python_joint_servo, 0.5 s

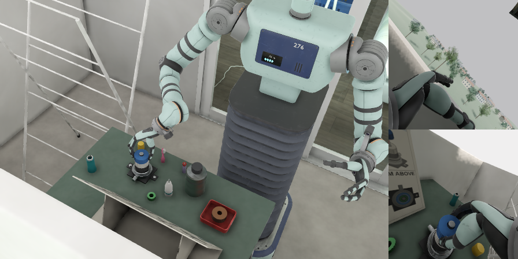R joints 6 37 -23 115 31 -113 150, 419 -337 91, 38 10 -92, 25 -97 0, 43, tips 12 11 105, 20 66 105, 5 67 105. L joints 5 20 11 131 45 -44 101, 475 260 406, 64 -75 14, -76 -65 -1, 81, tips 13 10 103, 18 -89 104, 3 -89 105. Torso joints 345. Base. Camera 1198 174 1188, -64 -27 -72, -44 90 6
right.servo_j([0.106, 0.647, -0.397, 2.004, 0.538, -1.972, 2.614])
right.gripper.move(0.043)
right.move_thumb(0.012, 0.011, 0.105)
right.move_index(0.020, 0.066, 0.105)
right.move_middle(0.005, 0.067, 0.105)
left.servo_j([0.090, 0.349, 0.198, 2.286, 0.785, -0.769, 1.766])
left.gripper.move(0.081)
left.move_thumb(0.013, 0.010, 0.103)
left.move_index(0.018, -0.089, 0.104)
left.move_middle(0.003, -0.089, 0.105)
torso.move(0.345)
base.move(0.000, 0.000, 0.000)

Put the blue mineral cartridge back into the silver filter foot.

right.servo_j([0.104, 0.649, -0.400, 1.997, 0.531, -1.959, 2.612])
right.gripper.move(0.028)
right.move_thumb(0.013, 0.020, 0.104)
right.move_index(0.020, 0.062, 0.105)
right.move_middle(0.005, 0.062, 0.104)
left.servo_j([0.090, 0.348, 0.198, 2.285, 0.784, -0.769, 1.766])
